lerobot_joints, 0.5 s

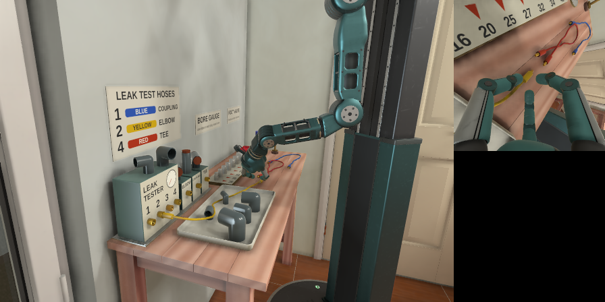R joints 23 -12 90 -33 -51 163, 244 -232 854, -41 -57 -71, -91 21 35, 28, tips 0 -22 153, 19 11 152, -19 11 152. Torso joints 838. Base. Camera 648 741 1211, -26 -94 -24, -96 26 1
{"j1.pos": 23.4, "j2.pos": -12.1, "j3.pos": 90.0, "j4.pos": -32.8, "j5.pos": -50.9, "j6.pos": 163.0, "grip.pos": 19, "thumb_x.pos": 0.0, "thumb_y.pos": -22.3, "thumb_z.pos": 152.6, "index_x.pos": 19.3, "index_y.pos": 11.2, "index_z.pos": 152.3, "middle_x.pos": -19.3, "middle_y.pos": 11.1, "middle_z.pos": 152.0, "t1.pos": 837.8, "forward.pos": 0.0, "left.pos": 0.0, "turn_left.pos": 0.0}

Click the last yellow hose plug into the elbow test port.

{"j1.pos": 30.4, "j2.pos": -11.8, "j3.pos": 83.8, "j4.pos": -31.7, "j5.pos": -41.7, "j6.pos": 158.5, "grip.pos": 17, "thumb_x.pos": 0.0, "thumb_y.pos": -19.3, "thumb_z.pos": 152.6, "index_x.pos": 17.3, "index_y.pos": 10.2, "index_z.pos": 152.3, "middle_x.pos": -18.3, "middle_y.pos": 10.1, "middle_z.pos": 152.0, "t1.pos": 837.8, "forward.pos": 0.0, "left.pos": 0.0, "turn_left.pos": 0.0}
